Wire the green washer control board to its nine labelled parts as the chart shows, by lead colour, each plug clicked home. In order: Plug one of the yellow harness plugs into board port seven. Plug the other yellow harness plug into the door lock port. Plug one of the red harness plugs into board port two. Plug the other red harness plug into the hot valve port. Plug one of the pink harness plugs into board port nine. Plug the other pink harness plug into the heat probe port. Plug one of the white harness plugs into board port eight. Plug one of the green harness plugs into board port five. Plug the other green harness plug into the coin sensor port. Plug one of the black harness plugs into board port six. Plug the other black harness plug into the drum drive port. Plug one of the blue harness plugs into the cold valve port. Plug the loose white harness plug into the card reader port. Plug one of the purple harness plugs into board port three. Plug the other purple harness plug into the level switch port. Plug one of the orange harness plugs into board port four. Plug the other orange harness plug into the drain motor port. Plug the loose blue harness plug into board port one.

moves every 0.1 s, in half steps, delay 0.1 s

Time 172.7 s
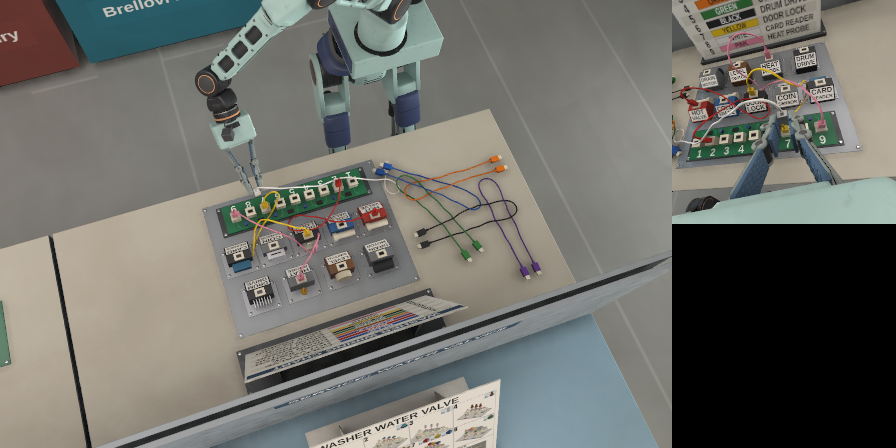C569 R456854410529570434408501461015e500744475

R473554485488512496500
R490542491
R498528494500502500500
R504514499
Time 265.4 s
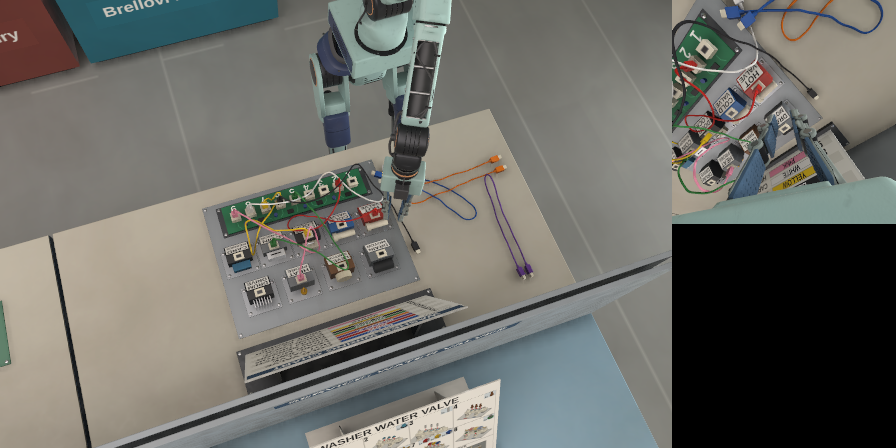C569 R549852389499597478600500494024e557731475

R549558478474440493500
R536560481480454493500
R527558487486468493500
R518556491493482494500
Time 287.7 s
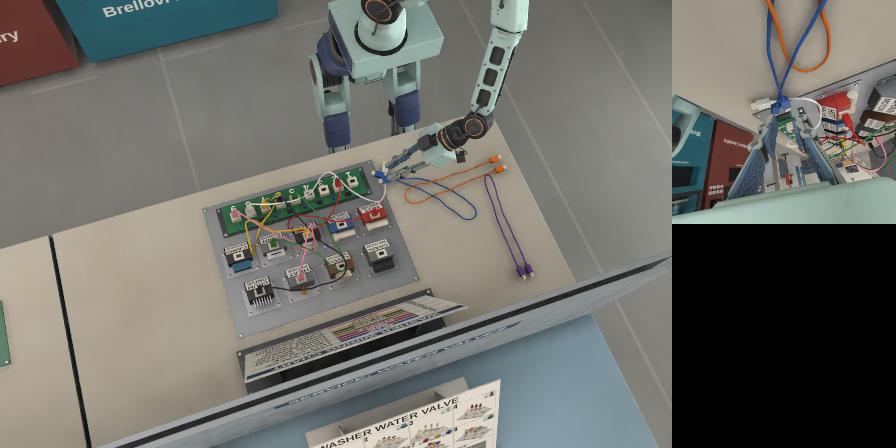C569 R553873430436576491514500401024e603748488

hold
hold
hold
R497504497502496499500
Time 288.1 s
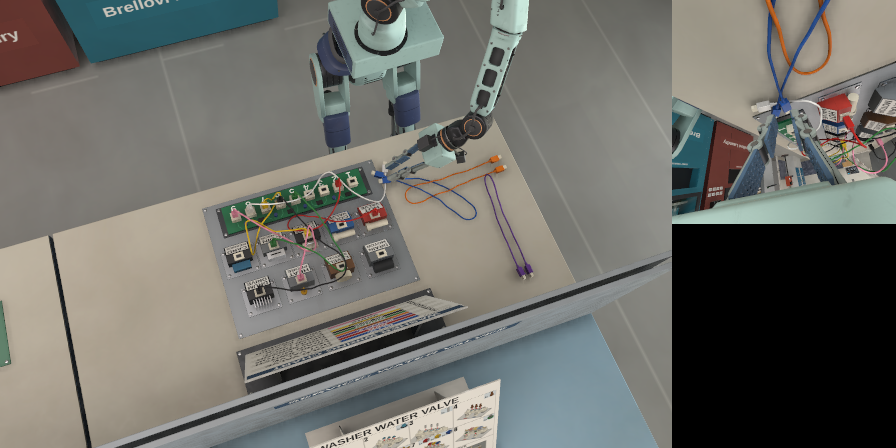C569 R553874430436576491514500401024e603748488

R494506496502494499500
R493508494500492500500
R493508494500492500500
R493508494500492500500
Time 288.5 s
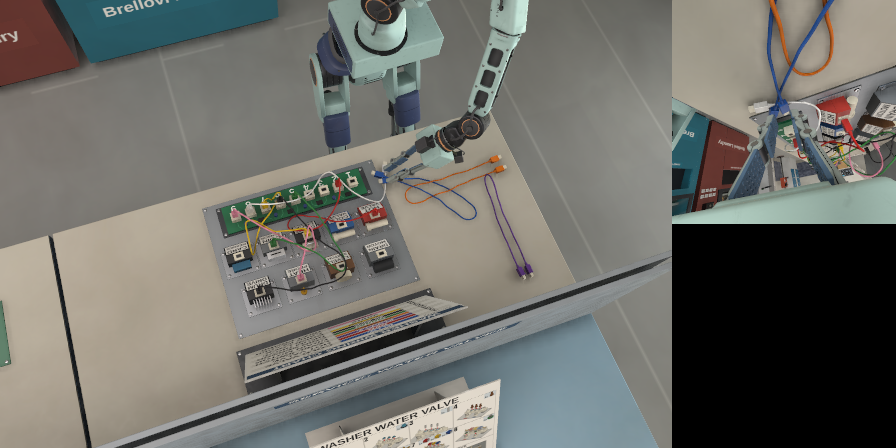C569 R552875429437577488518500402024e603749487

R494508496500492500500
R497508497
R499510498
R499512498
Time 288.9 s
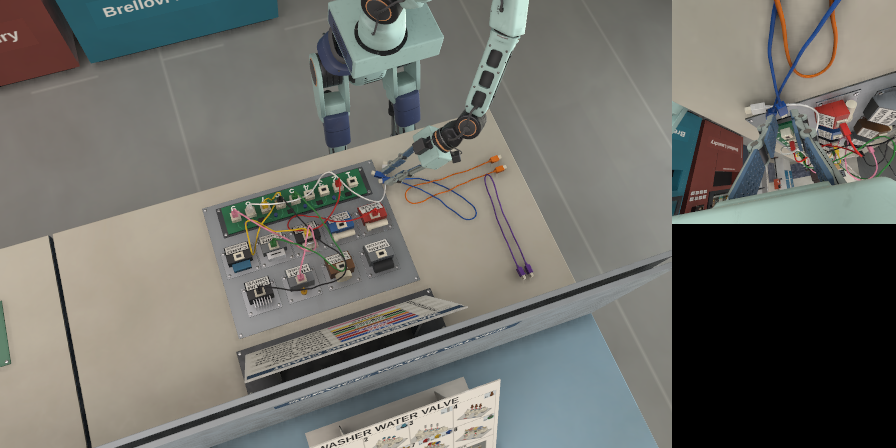C569 R550877428437577486523500403024e604750487

R500512500
R500510500
R500508500
R500508500
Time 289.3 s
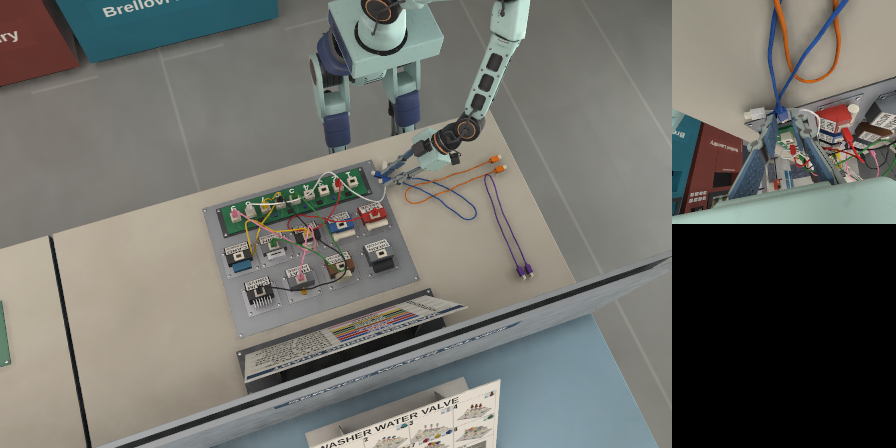C569 R550879428437577486523500403024e605752486

R500508500
R500506500
R500504500
R500504500
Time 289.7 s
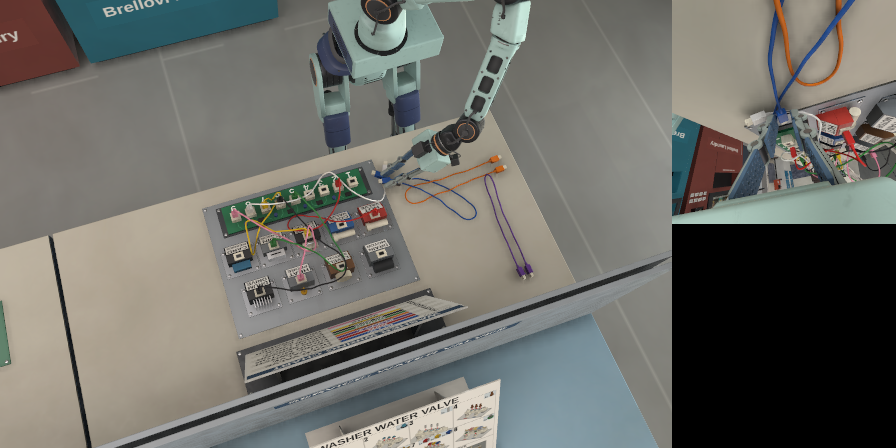C569 R551880428437577486523500403024e606753485

R500506500
R500500500
hold
hold
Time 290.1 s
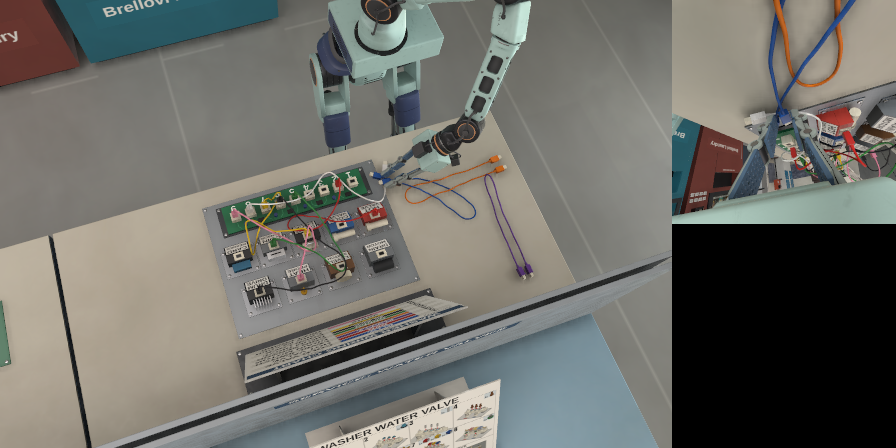C569 R551881428437577486523500403024e606753485

hold
hold
hold
R500500500500500500476
hold
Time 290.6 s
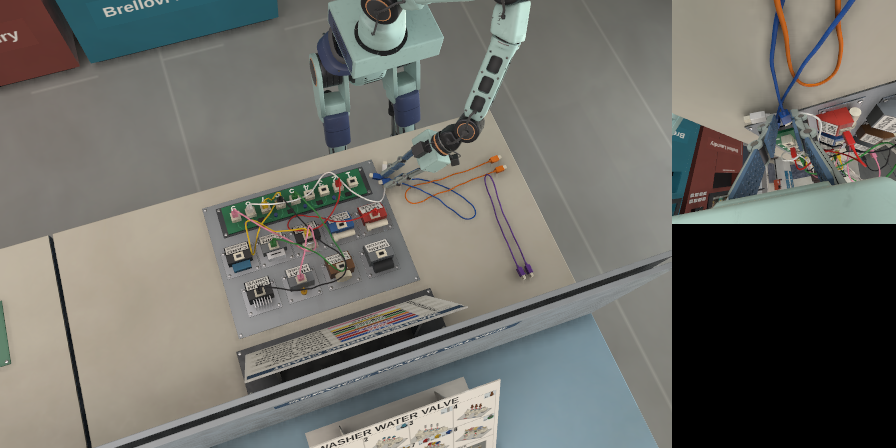C569 R551881428437577486523500403024e606753485

hold
R500498500
hold
hold
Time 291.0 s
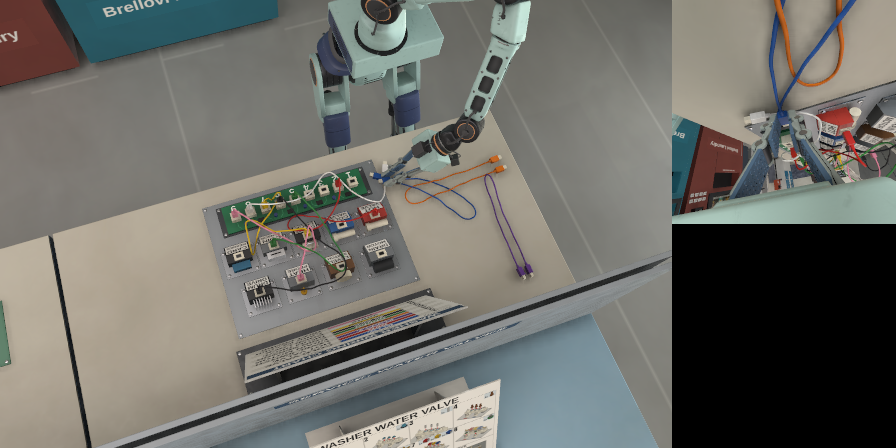C569 R551880428437577486523500403015e606753485

R500498500
R500488500
R501478504500504500500
R509478512500514500500
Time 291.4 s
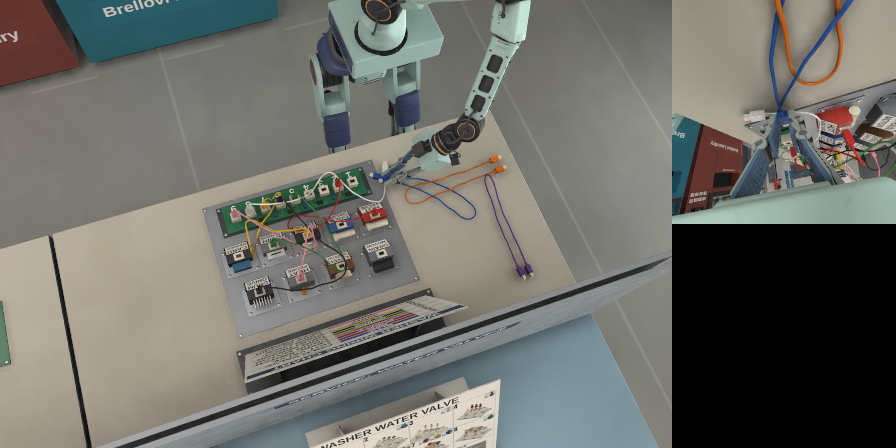C569 R551879428437577486523500403015e605752486

R519484520500530500500
R532492532500550500500
R543500543500564500500
R549504554502576499500
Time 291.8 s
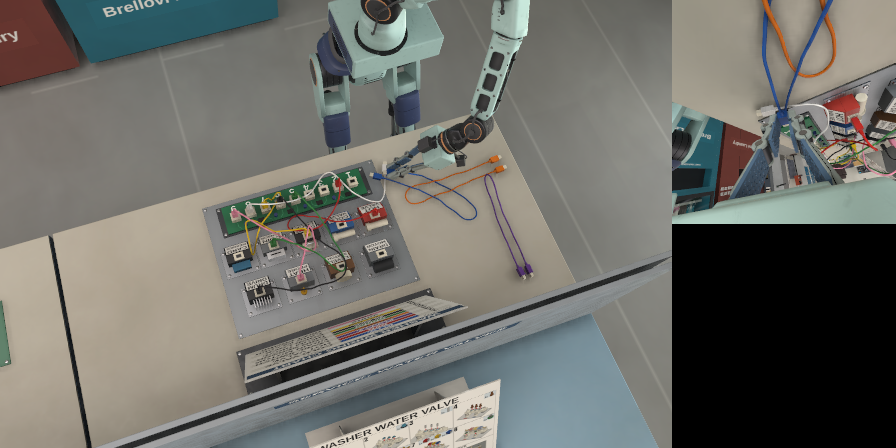C569 R554876433436577499501500400015e603750485

R548506556502580499500
R545510553502578499500
R538518547502566499500
R529526536502550499500
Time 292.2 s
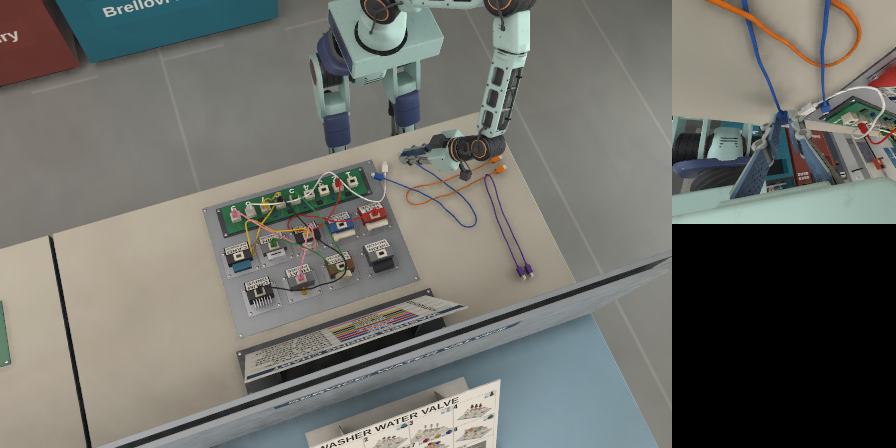C569 R564877444445577534447500415015e603756478

R518526523502532499500
R508516510499516498500
hold
R500500500
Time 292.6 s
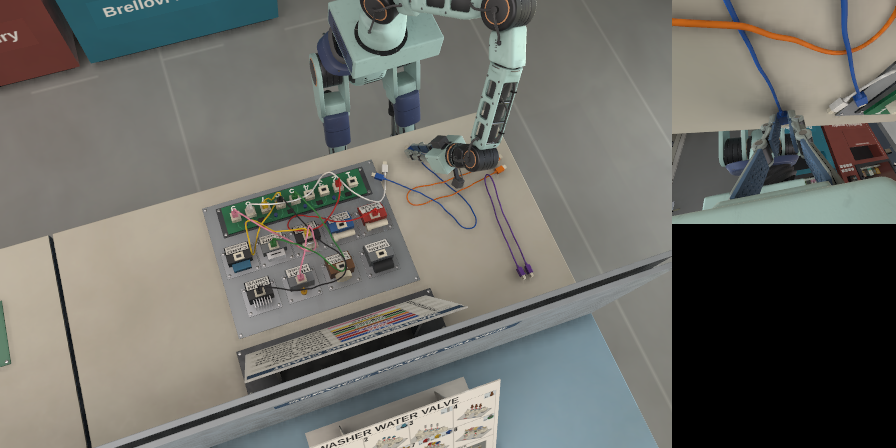C569 R569882450456577547427500432015e602760473

hold
hold
R500500500500500500525
hold
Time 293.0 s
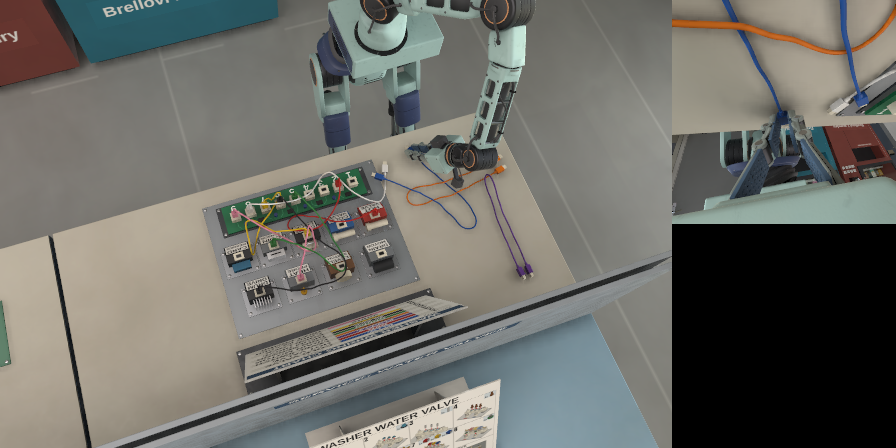C569 R569882450457577547427500432015e602759473

hold
hold
hold
hold
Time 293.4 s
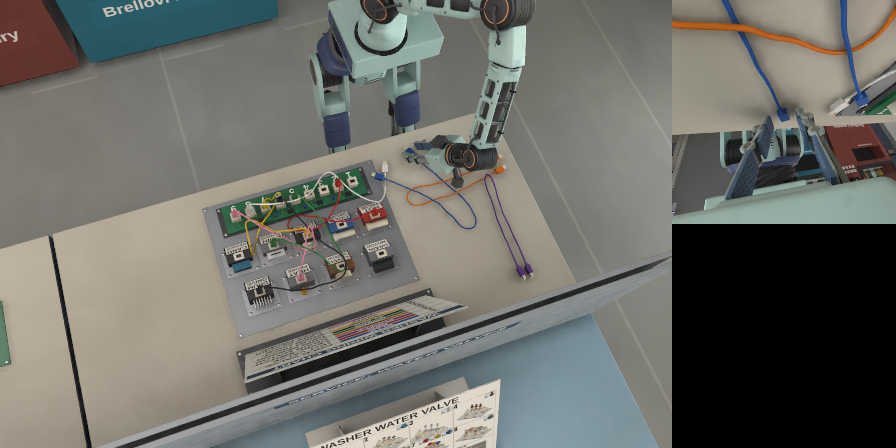C569 R569882450457577547427500432040e602759473

R500494500
R500478500
R500460500500500500484
R498448501
R498450501e483466516
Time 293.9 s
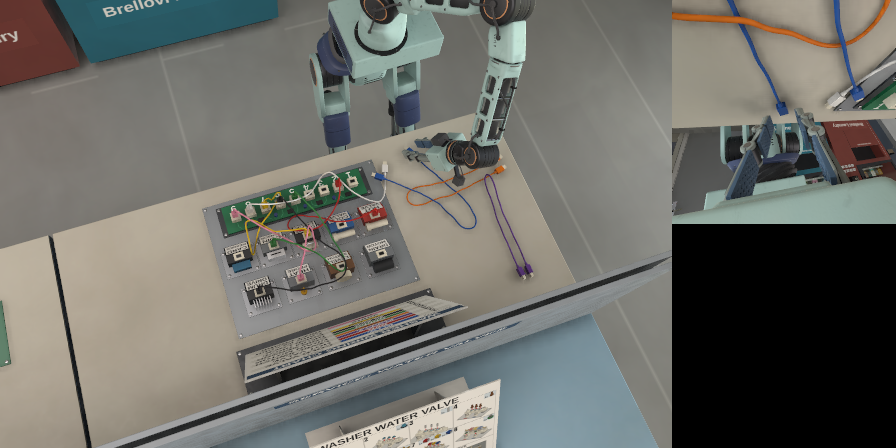C569 R569877450457577547427500432038e601756475

R500472500e488482507
Re496496500
R500500500
hold
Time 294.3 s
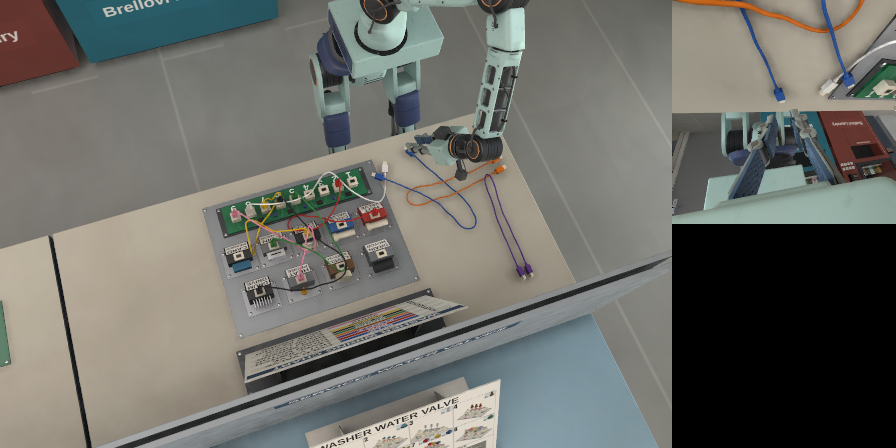C569 R569870450457577547427500432024e598751477

hold
hold
R497482497500498500500
R491460493500496500500
R475446475500484500500
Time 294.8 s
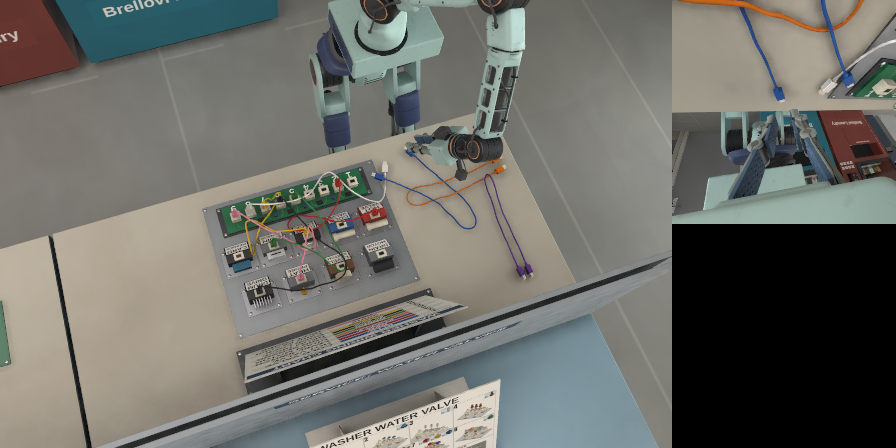C569 R568869450456577547427500431024e598751477

R456448459501470502500
R436470442501460502500
R426500433501454502500
R433530439501458502500
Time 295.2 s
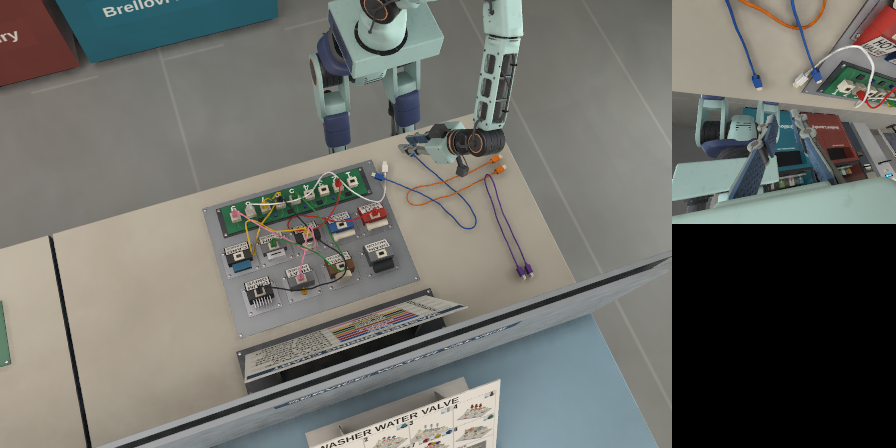C569 R559859442448577537442500419024e594745480

R447550454500466500500
R467556470498478501500
R481550484498488501500
R493540494
